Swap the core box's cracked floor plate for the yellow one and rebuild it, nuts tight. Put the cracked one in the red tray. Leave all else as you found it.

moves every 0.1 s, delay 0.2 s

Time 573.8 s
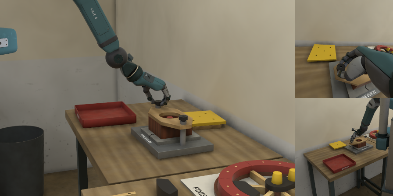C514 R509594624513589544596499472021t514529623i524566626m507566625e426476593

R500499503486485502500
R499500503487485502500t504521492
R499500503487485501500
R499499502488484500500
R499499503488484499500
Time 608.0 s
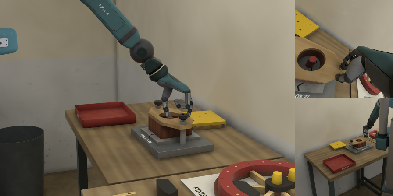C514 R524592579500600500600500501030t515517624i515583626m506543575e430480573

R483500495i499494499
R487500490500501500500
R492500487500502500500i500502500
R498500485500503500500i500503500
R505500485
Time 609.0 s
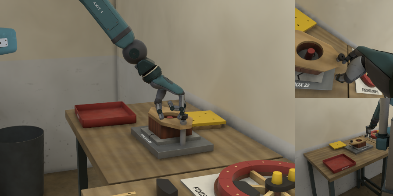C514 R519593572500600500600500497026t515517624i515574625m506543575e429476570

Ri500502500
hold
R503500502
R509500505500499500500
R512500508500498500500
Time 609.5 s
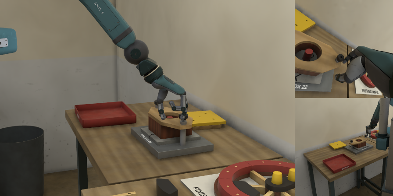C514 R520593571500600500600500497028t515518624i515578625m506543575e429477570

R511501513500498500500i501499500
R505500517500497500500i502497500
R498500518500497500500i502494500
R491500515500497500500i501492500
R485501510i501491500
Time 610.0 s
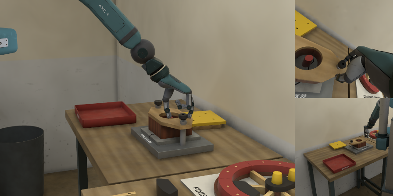C514 R525593576500600500600500500030t515517624i515582625m506543575e430481572

R482501504i500491500
R482500498i499493499
R485500493500501500500
R489499489500502500500i499502500
R494500486500503501500i500504500
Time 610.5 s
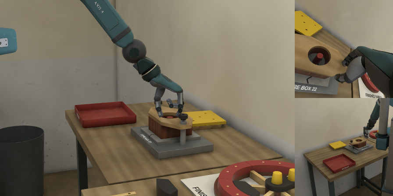C514 R518593580500600500600500502025t515517624i516572625m506543575e429476574

R501500484500503501500
R507500485500502500500i500502500
R512500489
R515500495500501500500
R517500501500500500500i500503500
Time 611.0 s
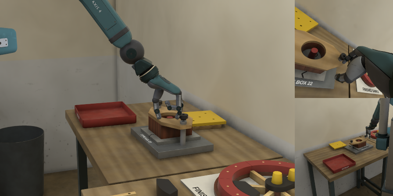C514 R517593573500600500600500498026t515517624i515575625m506543575e429475571

R519500507500499500500
R520501513500498500500i500503501
R517501514500498500500
Ri501499500
R502500502i500498500
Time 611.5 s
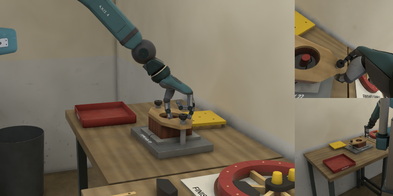C514 R527593575500600500600500499028t515518624i515578626m506543575e430482571

hold
Rt500505500i500495500
R500500501t500512500i500487500
Ri500487500
Rt500502499i500496499
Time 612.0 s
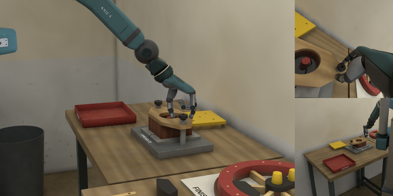C514 R528593576500600500600500499024t515519624i515575626m506543575e431484572

Rt500501499i501495498m500500498
Rt501504498i502491497m500500497
Rt501506499m500500497
Rt500507499i501489498m500500497
Rm500500497
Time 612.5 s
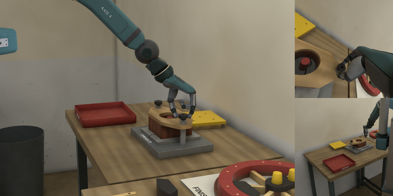C514 R528593576500600500600500499013t516528623i515569625m506543572e431484572

Rm500500497
Rm500500497
Rm500500497
Rm500500497
Rm500500497
R498497500
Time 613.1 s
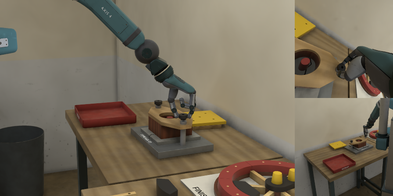C514 R528593576500600500600500499012t515529624i515569625m506544568e431484572

R498494501i502489497m500501498
Rm500501498
Rt501507498i502487497
Ri501489498m500501499
Rt501509498
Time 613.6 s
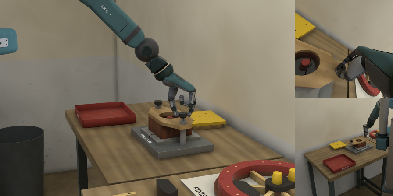C514 R528591576500600500600500499013t515528624i515568625m506544564e431483572

R500499500
R500497500
R500494499
R499489496
R498487492
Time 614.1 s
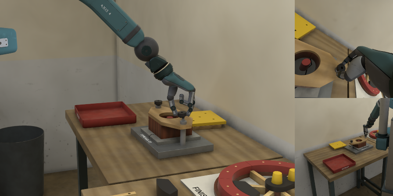C514 R528591576500600500600500499013t516527624i515567625m506545563e431482572

R495490483500502500500
R492496474500504500500
R489501461500506500500
R486506452500508500500
R487518454500507500500
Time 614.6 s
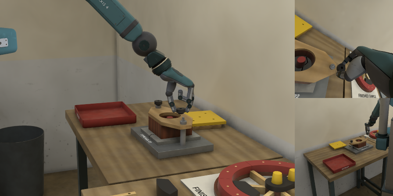C514 R526586570500600500600500496013t516527624i515567625m506545563e429477570

R490533463500506501500
R494547477
R498554489
R499557497
R499555499500500499500
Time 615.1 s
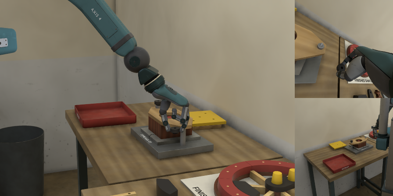C514 R521599551499600500599501486013t516527624i515567625m506545563e430484560

R499539500
R500520500
R500506500
hold
hold
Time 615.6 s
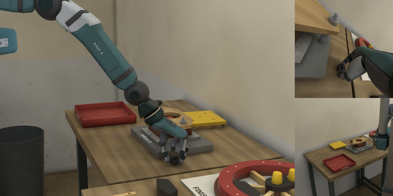C514 R520621550499600500599501485013t516527624i515567625m506545563e431505560

hold
Rt500505499i501494499
Rt500501500i500499500
Rt500498500i500502500
Rt500496500i500504500
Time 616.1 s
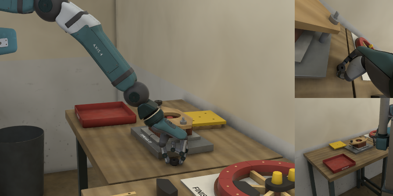C514 R520622550500600500599500485013t516527624i515567626m506545563e431505560

Rt500494500i500506500m500499502
Rm500498506
Ri500502499m500498507
Rm500499507
R500495500m500500506
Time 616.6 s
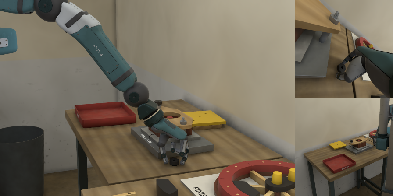C514 R520622550500600500599500485021t515522624i515573626m506544565e431505560

R500485500
R500471500
R500456499
R500446501
R499443504
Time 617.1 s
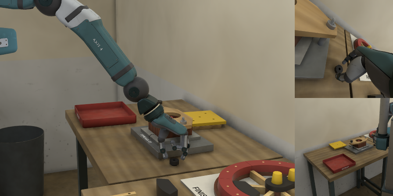C514 R520616550500600500599500485022t515521624i515573625m506543574e431499560

R498448513500498500500t500497500i500503500
R496456527500495501500
R494468540500493501500
R493482549500492501500
R492493553500491500500
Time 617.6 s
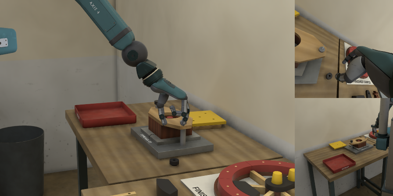C514 R519590555500600500599500488025t515519624i515575625m506543574e428475563

R492499555500491500500
R492500556500491500500
R492500556500491500500
R492500556500491500500
R491500556500491501500
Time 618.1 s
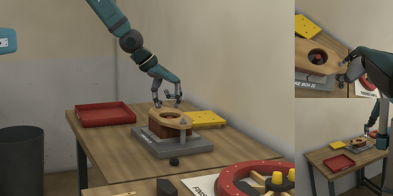C514 R516585582500600499600500504026t515518624i515576625m506543574e426468575

R491500556500491501500
R492500556500491500500
R493500553500492500500
R494500544500493500500
R495502532500495500500
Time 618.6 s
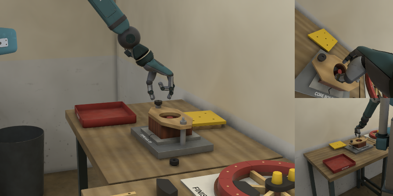C514 R512585610500600499598500521026t515518624i515576625m506543574e425468588

R497508520500497500500
R498510511
hold
R500501502500500499500
hold
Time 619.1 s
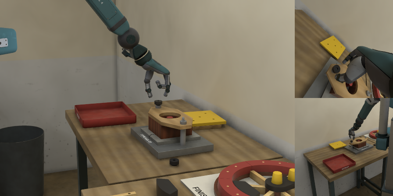C514 R510588624499600499596501529026t515518624i515576625m506543574e424471595

hold
R498511500
R496521499
R493518498
R492507499
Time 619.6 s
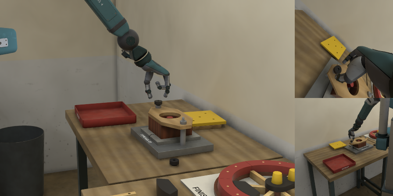C514 R509589625500600500596500529026t515518624i515576625m506543574e425473596

R489500503500499500500
R486500507500498500500i500499501
R483500507
R481501503i501492500
R481501496i501489500
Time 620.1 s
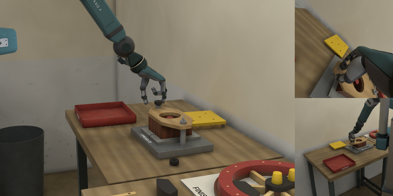C514 R505594626500600500595500530030t515518624i514582625m506543574e425473597

R483501490i501487499
R490500485500502500500i500490499
R496500483500503500500i499496499
R503499485500503501500i499503500
R509499487500503501500i499505500
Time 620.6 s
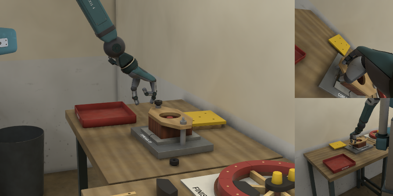C514 R497594624501600500595499530025t515518624i516572625m506543574e423469596

R514500491500502500500
R516500496
R517500503i500504501
R515500508i500506501
R509501508500499500500i501506501
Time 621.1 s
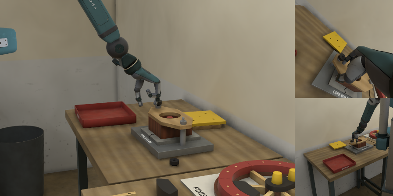C514 R502594618500600500597500526024t515518624i515572624m506543574e424470593

Ri501505501
hold
R499500502
R500500503i501500500
R500500509500499500500i502499500
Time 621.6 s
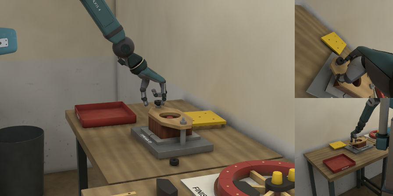C514 R506594620500600500596500526028t515518624i514579626m506543574e425473594

R500500515500497500500i502498499
R495500517
R489500516500497500500i501495499
R484500510500497500500i501493500
R481500504i501491500
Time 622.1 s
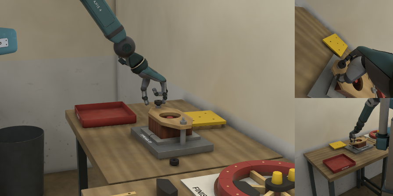C514 R506594624500600500596500528030t515518624i515582625m506543574e425474596

R481500497i500489500
R483500491500501501500i499488499
R489500486500502501500i499492499
R495500484500502500500i499499500
R503500485500503500500i499504500
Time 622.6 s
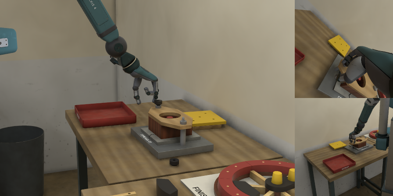C514 R499594625501600500595499531026t515518624i516574625m506543574e423470597

R509500487
R513500491500502500500
R516499497500501500500i500504501
R517500503i500505501
R516500509500499500500i500507501
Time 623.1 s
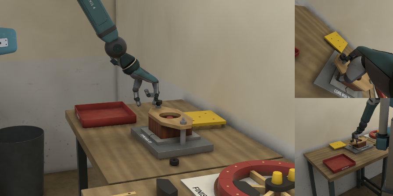C514 R500594618500600500596500527025t515518624i515573625m506543574e424469594

R510500515500498500500i500507501
R504500518500497500500i501506500
R495500518500497500500i502502500
R489500516500497500500
R484500511500497500500i502495500
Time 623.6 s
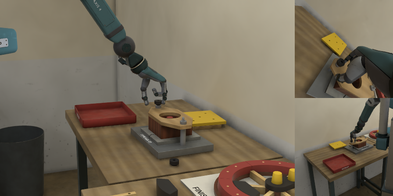C514 R507594622500600500596500527029t515518624i514581626m506543574e425473595

R482500505i502492500
R481500497i501490500
R483500491500501500500i500489500
R489500486500502500500i499490499
R495501483500503501500i499494499
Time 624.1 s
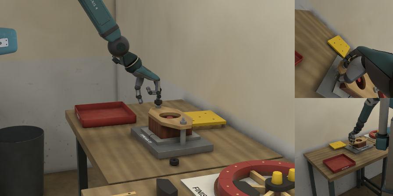C514 R500593626500600500595500531030t515518624i517582626m506543574e423470597

R503500485500503500500i499500500
R508500487500502500500i499503500
R513500492500502500500i499504500
R516500497
R517500503500500500500i500505500
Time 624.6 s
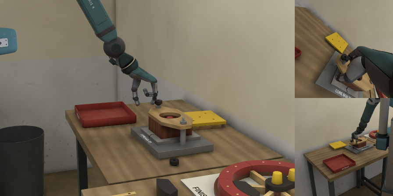C514 R499594619500600500596500527025t515518624i516573625m506543574e424469594

R516500509i500507501
R511500515500498500500i500508501
R504500519500497500500i501507501
R495500519500496500500
R489500516
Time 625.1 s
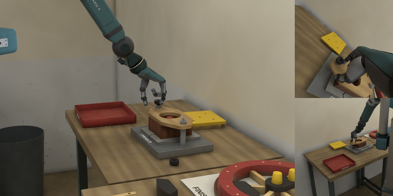C514 R506593620500600500596500526027t515518624i514577625m506543574e425473594

R484500510500497500500i502496500
R482500504i501493500
R481501497i501491500
R483501491500501501500i500489500
R488500486500502501500i499489500
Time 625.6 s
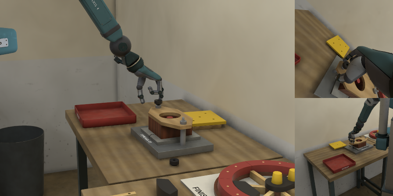C514 R502593627501600500595499531031t515518624i516585626m506543574e424471597

R495500483500503500500i499492499
R503500484500503500500i499499500
R509500487500503500500i499503500
R513500492
R516500497500501500500
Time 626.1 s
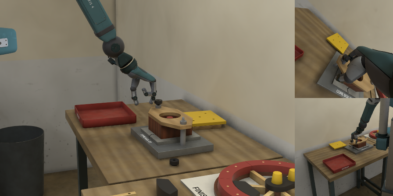C514 R498593620500600500596500528025t515518624i516572625m506543574e423468595

R517500503i500505500
R516500509500499500500i500507500
R510500515500498500500i500507500
R505500518500497500500i501506500
R500500514
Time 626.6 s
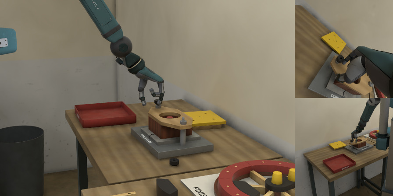C514 R505593619500600500597500526025t515518624i514574625m507543574e425472594

R498500508
R498500502i502496500
hold
R498500501i501494500
R494500506500499500500i501493500
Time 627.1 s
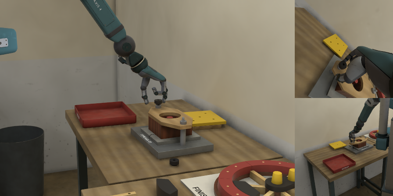C514 R506593624500600500596500528029t515518624i515582625m506543574e425474596

R490500509500498500500i501492500
R485500508500498500500i501490500
R481500503500498500500i500489500
R481500496i500488500
R483500490500501501500i499489499
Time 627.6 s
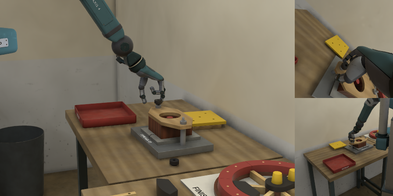C514 R504593626500600500595499530030t515518624i516582626m506543574e424472597

R490500486500502500500i499495499
R496500485500502500500i499503500
R503500485500503500500i499506500
R509499487
R514500491500502500500i500503500
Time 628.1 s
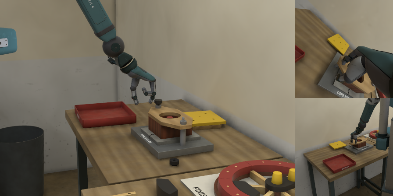C514 R497593622501600500596499529024t515518624i515570625m506543574e423468596

R516500497
R517500503i500505501
R516500509500499500500i500507501
R511500515500498500500i500508501
R504500519500497500500i501507500
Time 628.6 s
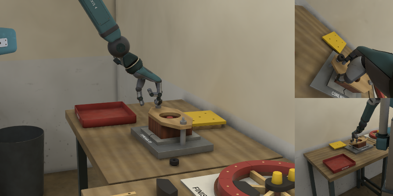C514 R503593618500600500597500526024t515518624i515571625m506543574e425471593

R495500519500497500500i502503500
R489500517500497500500i502499500
R485500510500497500500i502495500
R482500504i501493500
R481500497i501491500
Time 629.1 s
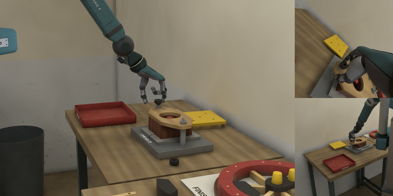C514 R505593625500600500596499529031t515518624i515584625m506543574e424473597

R483500491500501501500i500489500
R489500486500502501500i499489499
R496500483500503500500
R503500484500503500500i499500500
R508500487i499503500
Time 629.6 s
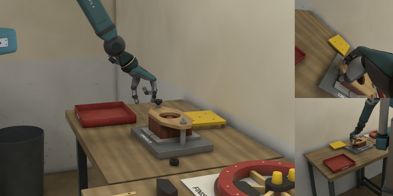C514 R497593624500600500595500530026t515518624i516575625m506543574e423468596

R513500492500502500500
R516500497i500503500
R517500503i500504501
R516500509500499500500i500507501
R510500515500498500500i500508501
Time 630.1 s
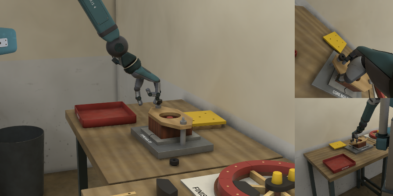C514 R502593618500600500597500526024t515518624i515571624m506543574e424470593

R504500518500497500500
R495500519500496500500i502503500
R489500517i502499500
R484500509500498500500i501496500
R483500502500498500500i500494500
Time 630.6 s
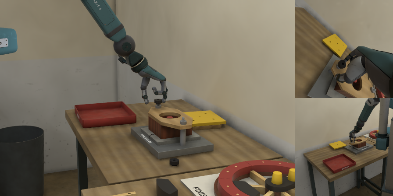C514 R506593624500600500596500529030t515518624i515583626m506543574e425473596

R483500496i500493500
R485500491500501500500i499493500
R491500486500502500500i499496499
R496500484500503501500i499498500
R503500485500503501500i500501500
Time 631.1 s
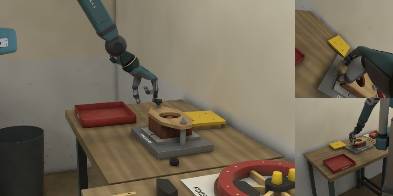C514 R498593625501600500595499531027t515518624i516576626m506543574e423469597

R509499487500503500500i500502500
R514500492
R516500497500501500500
R516500503i500503500
R515500509500499500500i500504500
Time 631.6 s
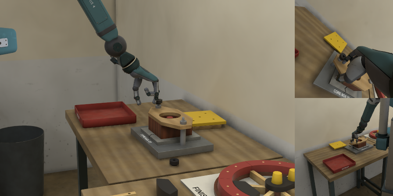C514 R500593618500600500597500526025t515518624i515574625m506543574e424469594

R509500514500498500500i500504501
R503500516500497500500
R499500512i501498500
Ri501495500
Ri501494500
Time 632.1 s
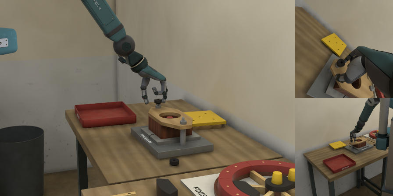C514 R507593622500600500596500527029t515518624i514582626m506543574e425473595

Ri501494500
R498501501i501493500
R494501505500499500500i501492499
R489500509500498500500i501492499
R484500507500498500500i501491499
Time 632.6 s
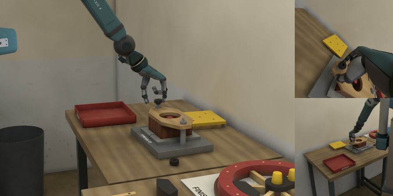C514 R507593624500600500596500528029t515518624i515580626m506543574e425473596

R481500502i500490499
R482500495
R486500490
R491501487500501501500i499503500
R496500485500502501500i499505501
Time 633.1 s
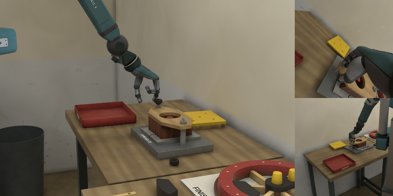C514 R500592626501600500595499531024t515518624i516571625m506543574e423469597

R503499485500503500500i499505501
R509500486500503500500
R513500491
R516500497500501500500
R516500504i500502500
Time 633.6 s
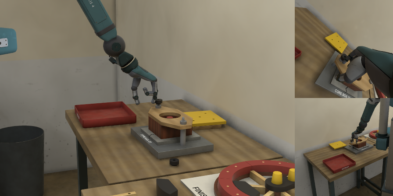C514 R499593619500600500596500527026t515518624i515575626m506543574e423468594

R515500509500499500500
R509501514500498500500i501502500
R503500517500497500500
R495500517500497500500
R489500514500497500500i502496499
